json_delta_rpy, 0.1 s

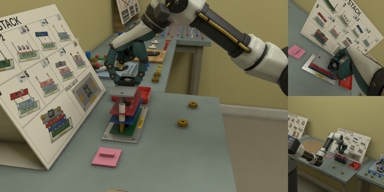R 651 -303 125, -1 0 -100, 99 -15 -1, 35, tips 15 21 124, 24 71 125, 6 71 125, -10 43 56, -22 41 51. Base. Camera 613 376 372, -1 -92 -40, -100 -1 3

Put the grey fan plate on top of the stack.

{"arm": {"grip": 0.21}}
